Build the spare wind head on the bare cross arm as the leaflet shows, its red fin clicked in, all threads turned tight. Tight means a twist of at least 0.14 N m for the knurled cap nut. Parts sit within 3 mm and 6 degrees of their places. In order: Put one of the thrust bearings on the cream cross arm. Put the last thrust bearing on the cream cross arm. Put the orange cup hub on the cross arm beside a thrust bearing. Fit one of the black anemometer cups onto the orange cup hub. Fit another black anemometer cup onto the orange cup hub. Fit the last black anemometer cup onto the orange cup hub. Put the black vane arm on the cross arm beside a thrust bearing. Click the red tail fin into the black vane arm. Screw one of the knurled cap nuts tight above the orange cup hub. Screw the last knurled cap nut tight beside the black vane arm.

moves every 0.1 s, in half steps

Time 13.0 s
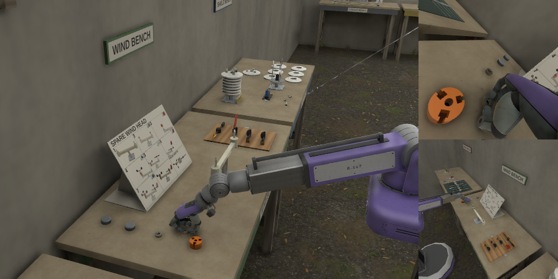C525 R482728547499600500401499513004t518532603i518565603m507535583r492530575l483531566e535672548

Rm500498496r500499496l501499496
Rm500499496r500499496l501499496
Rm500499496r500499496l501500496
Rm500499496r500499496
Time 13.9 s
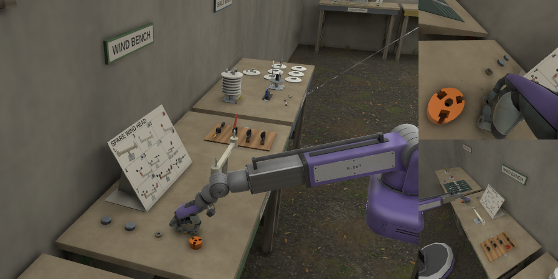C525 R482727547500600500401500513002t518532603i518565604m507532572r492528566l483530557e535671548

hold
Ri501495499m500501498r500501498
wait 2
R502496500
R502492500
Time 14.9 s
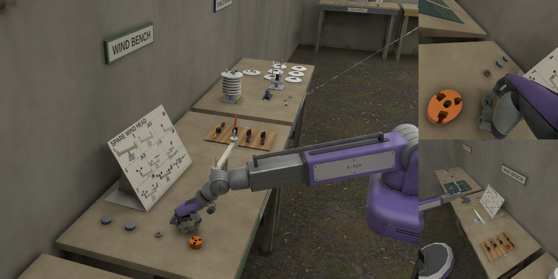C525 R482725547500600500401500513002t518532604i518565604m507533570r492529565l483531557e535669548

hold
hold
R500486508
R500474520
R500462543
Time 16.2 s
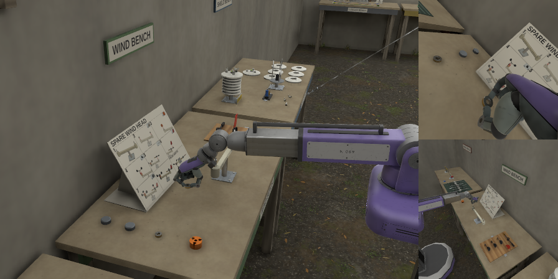C525 R483704590500600500401500512002t518532604i518565604m507533570r492529565l483531557e535653581

R519452614
R524452612
R528452611500500498500
R533454608
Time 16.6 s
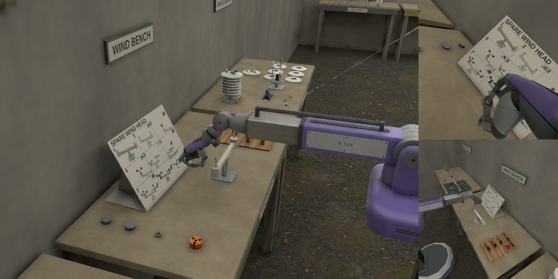C525 R488695612500600499401501512002t518532604i518565604m507533570r492529565l483531557e538645600

R537454607
R543456606
R547456607
R554460604
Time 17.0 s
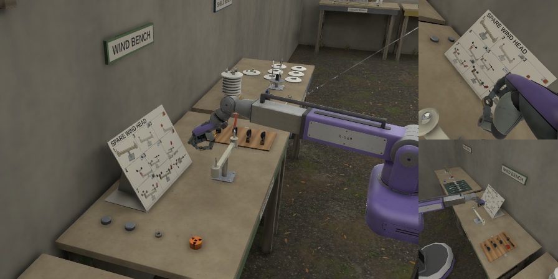C525 R496687633501600499401501512002t518532604i518565604m507533570r492529565l483531557e545638618

R558460601
R565466600
R567470596
R574474595
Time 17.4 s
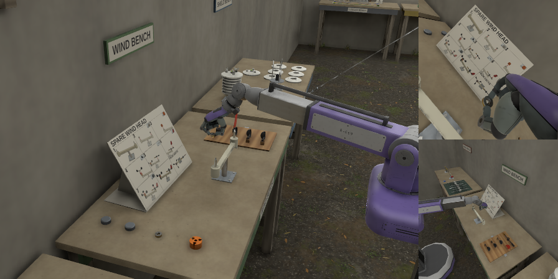C525 R508681652500600499401500512002t518532604i518565604m507533570r492529565l483531557e555632635

R578480592
R583490589
R584498585
R576508573
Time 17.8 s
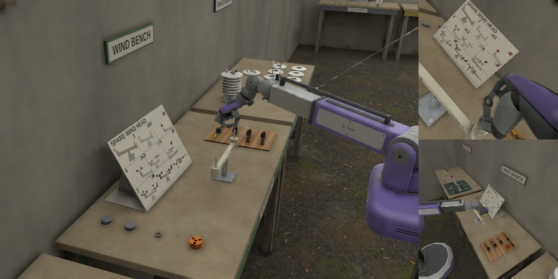C525 R524679670500600500401500512002t518532604i518565604m507533570r492529565l483531557e568631650

R564518559498500498500
R542524536
R525524521t501505498i501494497r500500498
R511516506
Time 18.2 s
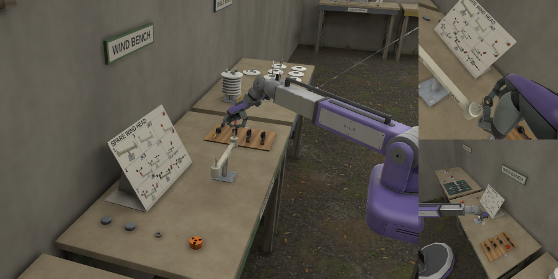C525 R532684677501600498401501512002t518532604i519565604m507533570r492529565l483531557e575634658

hold
hold
hold
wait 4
R500504500
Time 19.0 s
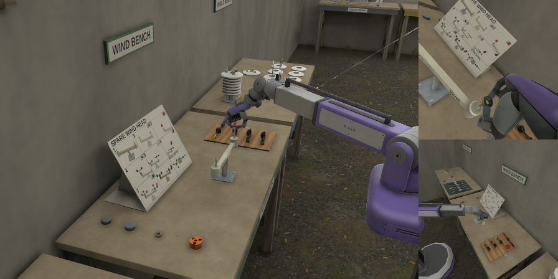C525 R532685677501600499401502512002t518532604i519565604m507533570r492529564l483531557e576635658

R498510500500500498500
R498514500
R498512498500500498500
R500512498
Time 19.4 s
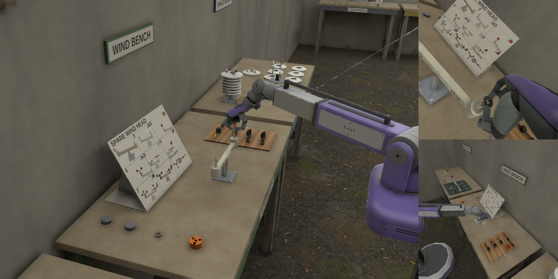C525 R532687677503600499401503512002t518532604i519565604m507533570r492529564l483531557e575637658

R502512498
R502518500
R502522500
R502526500
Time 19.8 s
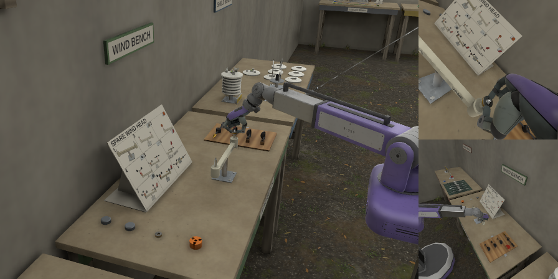C525 R532691677503600499401503512002t518532604i519564604m507533570r492529564l483531557e575640658

R502526500
R500522500
R500516498
R502508498
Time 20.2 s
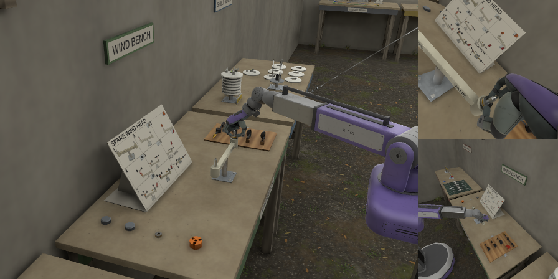C525 R532696677503600499401503512002t519532604i519564604m507533570r492529564l483531557e575644658

hold
hold
Rt500505498i500496499
R500500500t500502500i500499500r500500499
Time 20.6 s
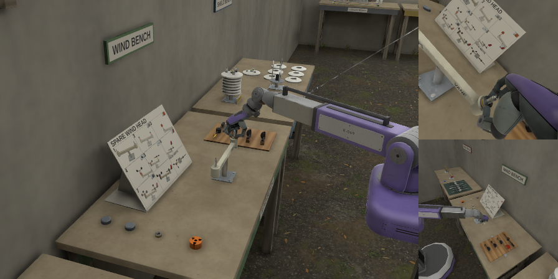C525 R532696677503600499401503512002t518532604i518564604m507533570r492529564l483531557e575644658

Rt500499500i500501500r500500499l499500500
R500498500r499500500l500500499
R502486500t500499500i500501500r499500500l501500500
R502472498t500499500i500501500r500500501l501500500
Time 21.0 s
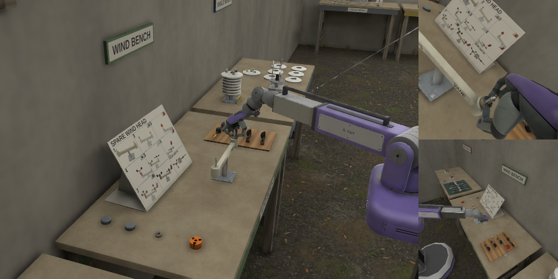C525 R532695677503600499401503512004t519530604i518566604m507533570r492529564l483531556e575644658

R501462492t500496501i500503500r501500500
R499460484t499492500i499506500m500500505r500500503l500500502
R495462464t499494500i499505501m500501510r499501506l500500508
R489464441m500502511l500500506
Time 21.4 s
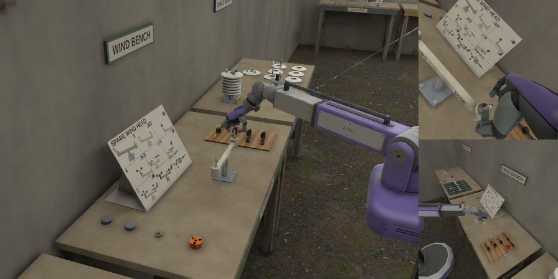C525 R531687672503600499401503512014t518523605i518571605m507533577r492529569l483531560e574638655

R483466415m500503510l500501509
R478472398t499500500m499502507r500501503
R474478391m499502505r500501503l500501505
R470484390500500502500r500501503l500501504
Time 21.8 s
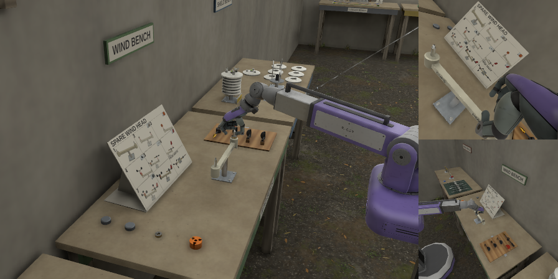C525 R526682652503600499401503512016t517523604i518572605m506536585r492530575l482531567e572633639

R466490390m500501502r500501503
R462492387r500501503
R462494391l500501502
R459498393500500502500l500501502
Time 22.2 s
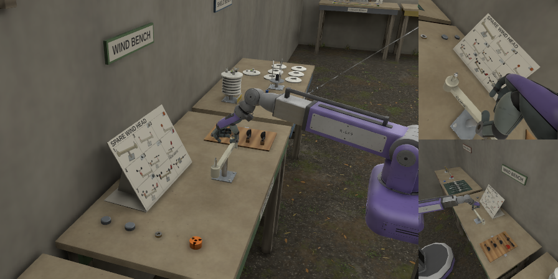C525 R518681630502600500401502513016t517523604i518572605m506536587r492532578l482532569e567632619

R457500394
R455502394
R453504395l500500501
R452508397500500502500
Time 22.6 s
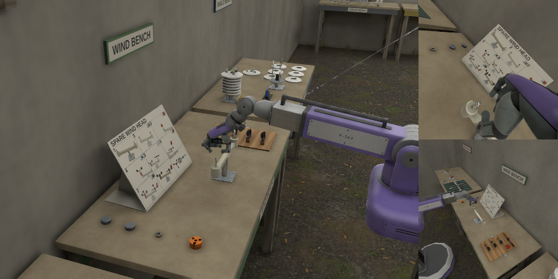C525 R509682609502600500401502513016t517523604i518572605m506536587r492532578l482533570e560633601

R450510399
R448512399
R446514400
R443516402
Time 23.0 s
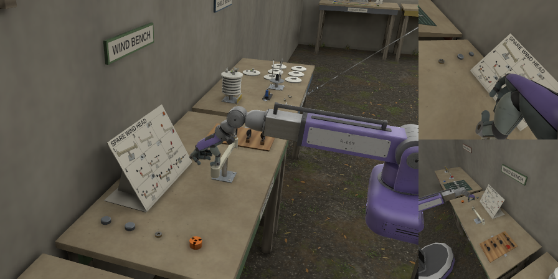C525 R497685589501600500401501513016t517523604i518572605m506536587r492532578l482533570e551635585

R441520405500500502500
R440522407
R438526409
R437528411500498502500
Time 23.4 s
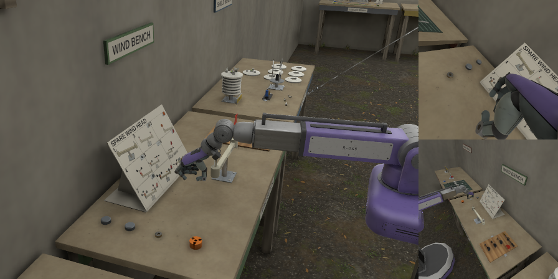C525 R485690571501600500401501513016t517523604i518572605m506536587r492532578l482533570e539639569

R435534414
R434540416500500502500
R433546422
R434550427500500502500
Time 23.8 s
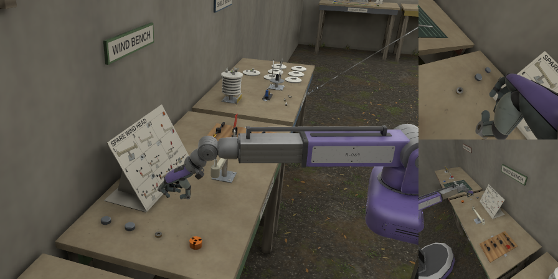C525 R471699554501600500401501513016t517523604i518572605m506536587r492532578l482533570e526646555

R437560433
R444568443
R457572459
R471568472
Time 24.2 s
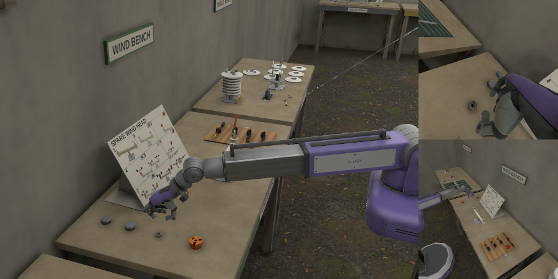C525 R460713543500600501401500513016t517523604i518572605m506536587r492532578l482533570e514658545

R486552487
R497536495
R502516500
hold
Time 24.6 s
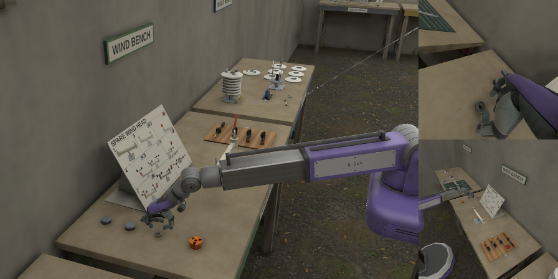C525 R459720542500600500401500512016t517523604i518572605m506536587r492532578l482532570e512665543

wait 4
R502496502
hold
hold
hold
R504510501
R506522499
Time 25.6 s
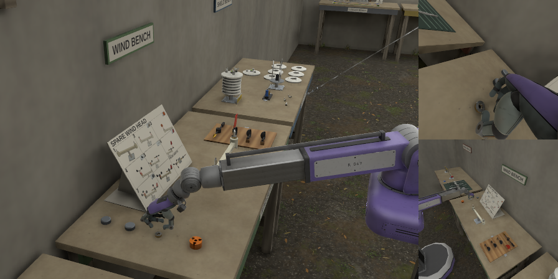C525 R459721542500600500401500512016t517523604i518572605m506536587r492532578l482532570e512666544

R506530499
R504530499
R502524500
R502516500
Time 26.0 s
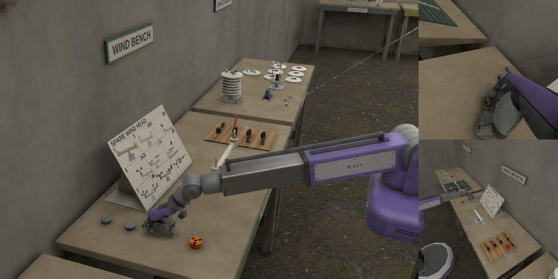C525 R459727542500600500401500512016t517523604i518572605m506536587r492532578l482533570e512671543

R502506500
Ri499501501
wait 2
Rt501504500i500498501
Rt501505500i500496501
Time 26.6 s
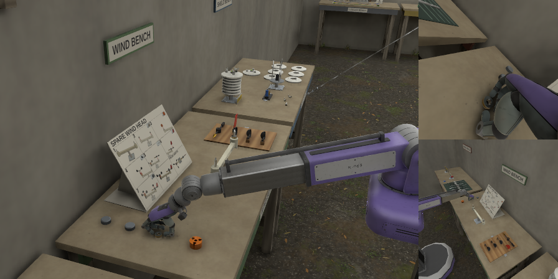C525 R459727542499600500401499512015t517524604i517572604m506536587r492532578l482532570e512672543

hold
Rt500503500
Ri500496501
Rt500502500
Ri500496500
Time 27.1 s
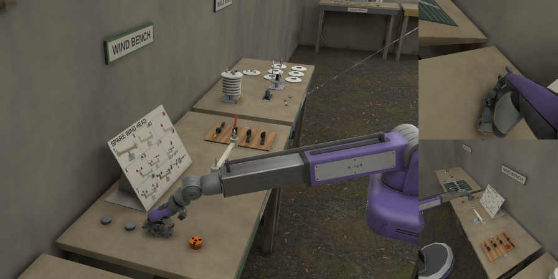C525 R459727542499600500401499513008t517529604i518568605m506536587r492532578l482532570e512672543

Rt500502500i500496500
Rt500502500i500496500
Rt500503499i500496500
Rt501499499i500499500
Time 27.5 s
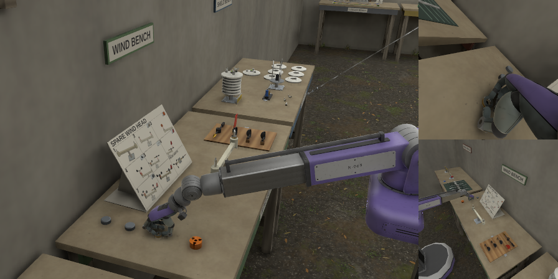C525 R459727542499600500401499513005t517531604i518566604m506536587r492532578l482532570e512672543

Rt501501498i501497499m500499498r500499497l501499498
Rt501504497i501495498m500498496r500499496l501499496
Rt500505498m500498496l502499496
Rt500505499i500495499m500498496r500499496l502499496
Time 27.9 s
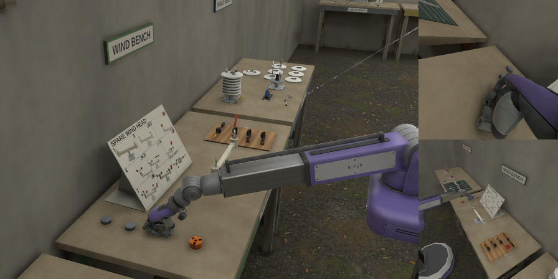C525 R459727542500600500401499513004t518531603i518565603m506535584r492531576l482532568e512672543

Rm500498496r500499496l502500496
Rm500498496r500499496l501499496
Rt501506498i501495499m500499496r500499496l501499496
Rm500499496r500499496l500499496
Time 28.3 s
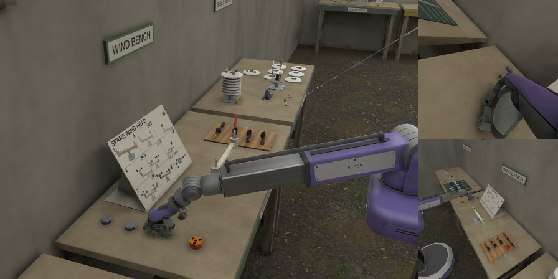C525 R459727542500600500401500513002t517531604i518564604m506533579r492530571l484530562e512672543

Rm501499496r500499496
R504498501m501499496r500499496l500500498
R502492500m500499496r500499496l500501498
R502486500
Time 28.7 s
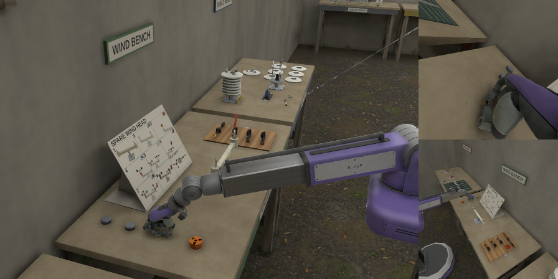C525 R459727542500600500401500513002t518531604i518564604m507532574r492528567l483530558e512672543

R502480502i501494498m500500497r500500496l500501499
hold
hold
Rm500501498r500501498
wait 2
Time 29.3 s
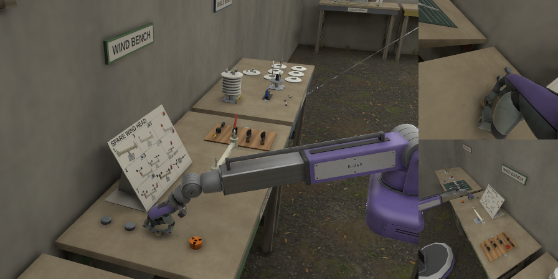C525 R459725542500600500401500512002t518531604i519564604m507532570r492529564l483531557e512670543

R505488507
R512480514
R520474532
R529472550
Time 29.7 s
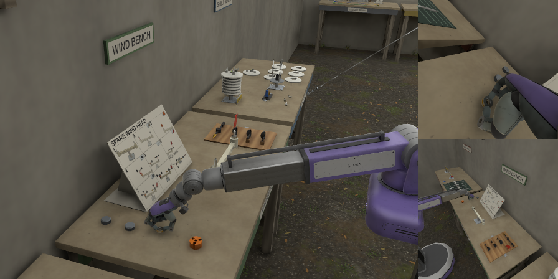C525 R461722545500600500401500512002t518531604i519564604m507532570r492529564l483531557e514668546

R542466569
R553460577
R560456583500500498500
R564452581
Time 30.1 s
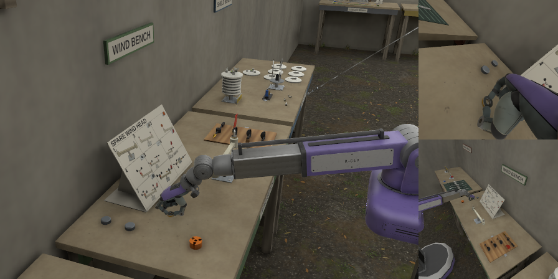C525 R470715559500600500401500512002t518531604i519564604m507532570r492529564l483531557e523661558

R566448580
R567444576
R567442574498500498500
R566440571
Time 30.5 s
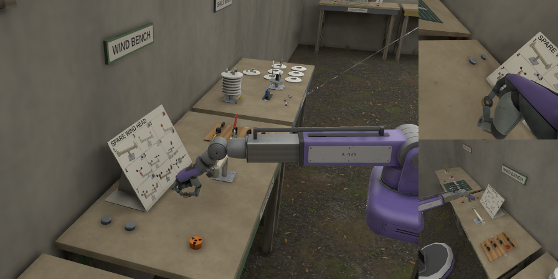C525 R483705574501600500401501512002t518531604i519564604m507532570r492529564l483531557e536652571

R566438573
R564438573500500498500
R563438575
R561442575500500498500
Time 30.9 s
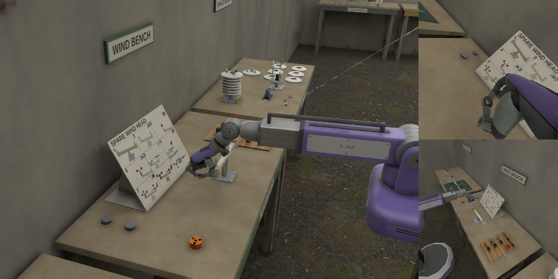C525 R496693589501600499401502512002t518531604i519564604m507532570r492529564l483531557e547642583

R559446578500500498500
R554456579
R545468576500500498500
R535482564
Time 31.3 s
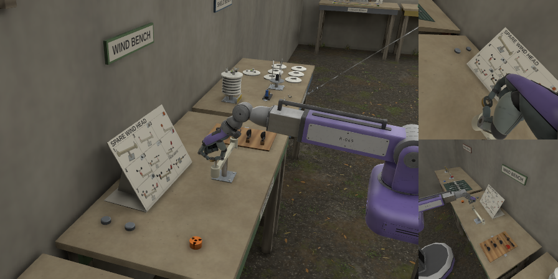C525 R506684604502600499401502512002t518531604i519564604m507532570r492529564l483531557e557635595

R522494545
R515504529
R508506514
hold
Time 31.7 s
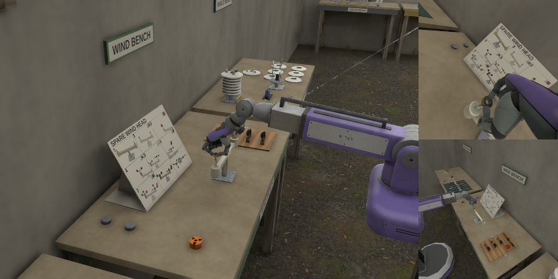C525 R509684611503600499401503512002t518531604i519564604m507532570r492529564l483531557e559635601

hold
hold
hold
hold
R500498500
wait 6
